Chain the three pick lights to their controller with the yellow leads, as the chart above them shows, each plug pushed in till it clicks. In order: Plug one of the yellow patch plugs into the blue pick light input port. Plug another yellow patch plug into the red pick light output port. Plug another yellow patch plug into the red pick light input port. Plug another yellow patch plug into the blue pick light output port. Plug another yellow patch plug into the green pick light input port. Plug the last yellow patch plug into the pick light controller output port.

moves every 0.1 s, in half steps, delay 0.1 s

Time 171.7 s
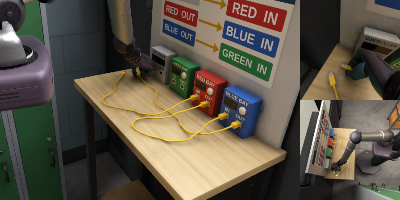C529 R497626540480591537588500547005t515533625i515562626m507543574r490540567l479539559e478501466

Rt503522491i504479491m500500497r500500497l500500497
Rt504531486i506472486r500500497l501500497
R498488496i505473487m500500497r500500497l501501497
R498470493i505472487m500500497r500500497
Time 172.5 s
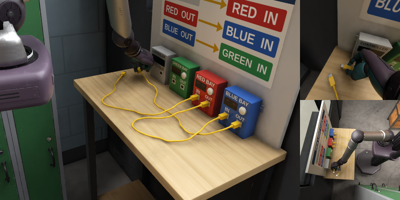C529 R498619538482591538591501542002t515536624i517560625m507544568r490540560l479540554e474496466

R502448462500544500500
R503452457499546499500m500500497r500501498l500501498
R505458453499548499500
R506464452499548499500
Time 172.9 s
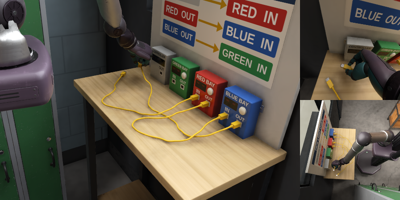C529 R499610533492591542598500519002t515536624i516560625m507544564r490541557l478541552e461486468

R507470450500550500500m500501499r499501499l500501499
R507474450500550500500
R509480449500550500500
R509484449499550499500
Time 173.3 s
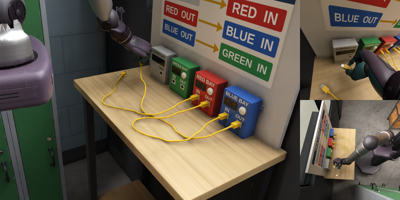C529 R500606526502590543600501494002t515536624i516560625m507545563r490542556l478542551e448482470

R509488449497548500500
R510492450499548501500
R513494450500548500500
R514498448500550500500
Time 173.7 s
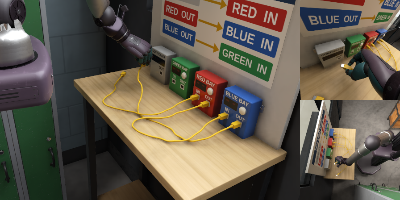C529 R502604518514591540594500466002t515536624i516560625m507545563r490542556l478542551e445480470

R517502448500550500500
R520506448499548501500
R526512450500548500500
R530520452500548500500
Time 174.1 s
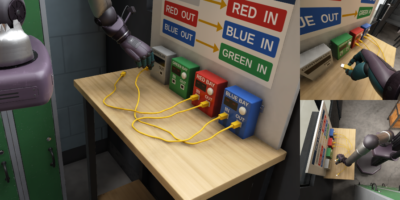C529 R506604510525590535581501441002t515536624i516560625m507545563r490542556l478542551e448481469

R535528458500548500500
R541536467499546501500
R548542479500536500500e538556521
R554546494e537560522
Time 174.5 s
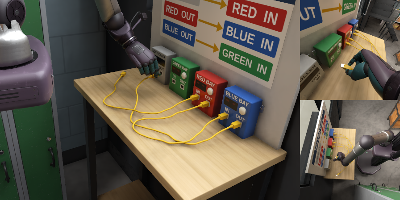C529 R512608502533591526562501421002t515536624i516560625m507545563r490542556l478542551e454486471

R553542507500508500500e531556520
R546530514
R535516512
R517506508
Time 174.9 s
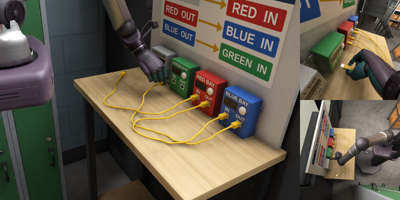C529 R521616503535591523554500416002t515536624i516560625m507545563r490542556l478542551e459495474

hold
hold
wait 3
R506498503500506500500
R512496511500510500500
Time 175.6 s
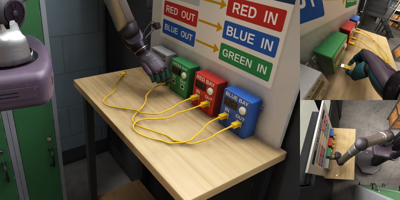C529 R523616504535591523554500416002t515536624i516560625m507545563r490542556l478542551e461497474

R516498512
R513498509
R510498507
R510496507
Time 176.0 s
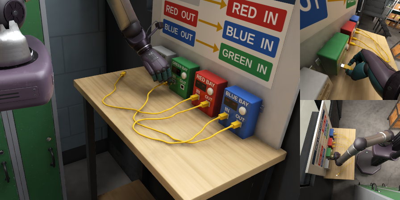C529 R525616506536591521550500414002t515536624i516560625m507545563r490542556l478542551e463499474

R509498505501500499500t505527488r500501500
hold
R507498504
hold
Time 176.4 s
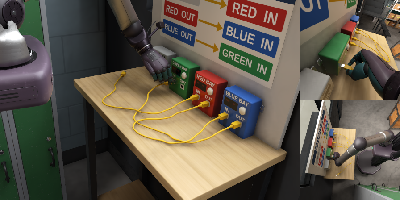C529 R526616506536591521550500413002t514536624i516560625m507545563r490542556l478542550e463499474

hold
R503498500
R496498496
R491498492
R487498491
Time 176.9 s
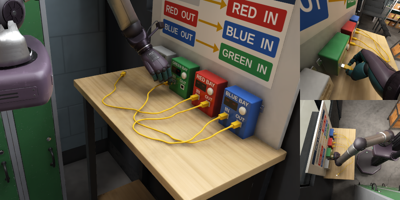C529 R525616506536591521550500413002t515536624i516560625m507545563r490543556l478542550e463499474

R487498491
hold
hold
hold
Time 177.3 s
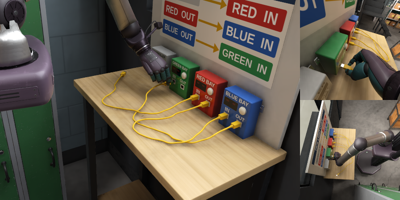C529 R524616505537591522550500414002t516535624i516560625m507545563r490543556l478542550e462498474

R500498497
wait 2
R501498499
R504498501
R507498504
R509498505
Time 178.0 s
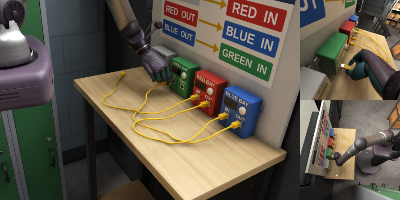C529 R524616505536591522550500414002t516535624i516560625m507545563r490543556l478542550e462498474

R512498505
R512498505
hold
hold
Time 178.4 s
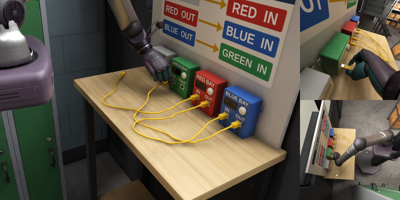C529 R526616506536591522550500414002t515535624i516560625m507545563r490543556l478542550e463499474

R503498500500498500500
hold
hold
hold
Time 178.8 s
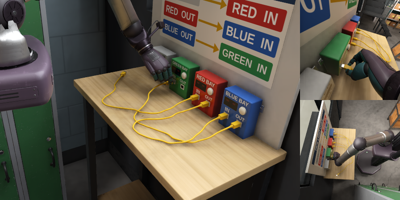C529 R526616507536591521551500414002t515536624i516560625m507545563r490543556l478542550e464499474

R506498505t506529487i507469484
R509498511
R514498515
R515498516
R518498519
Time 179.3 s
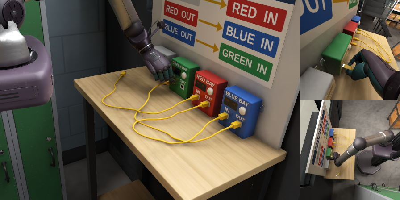C529 R527616507536591521551500414002t515536624i516560625m507545563r490543556l478542550e464500474

R520498520
R520498520t504530485i506469484
hold
hold
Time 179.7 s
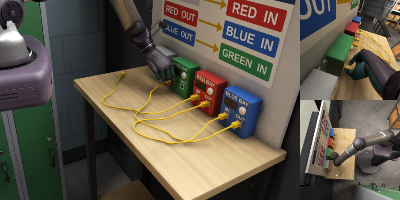C529 R528616509536591520550500414001t513537623i515561625m507545563r490543556l478542550e465502474

R510498509
R506498503
R498498496
R495498490
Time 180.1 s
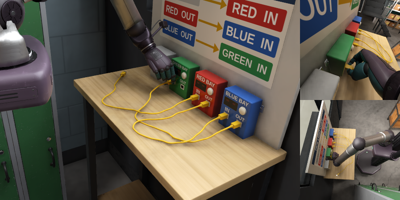C529 R528616509536591521550500414000t511539622i515563626m507545563r490543556l478542550e466502474

R494498489
R495498490e488496505
Re490498505
hold
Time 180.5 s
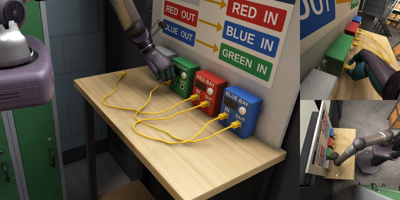C529 R528616508536591522551500414001t513537623i516562625m507545563r490543556l478542550e465500474

hold
hold
R498498496t503523491i503475490
R499496499t501508497i501491497
Rt500499500i498501500
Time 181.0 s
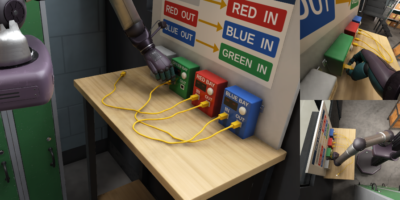C529 R528616508536591522551500414001t514537623i519561626m507545563r490543556l478542550e464500475

R500494500t499497500i496503500
R497492497t500495500i499504500
R494488495t501488500i499508499m500499505r500499502l500498504
R486476495t501490501i498506499m500498507r500498506l500499503
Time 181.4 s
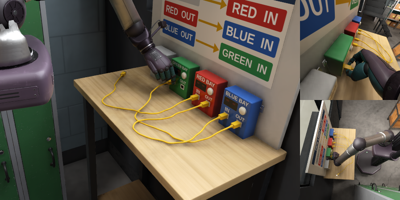C529 R528616508536591522551500414007t513534623i517565626m507545563r490543556l478542550e464500475

R474466496500496500500i498503500m500499507r500500505l501498505
R455456508500488500500i499500500m499500506r500500502l501499502
R436454521500478500500i500499500r500500502l500500502
R418460537500468500500r500500502l500500502
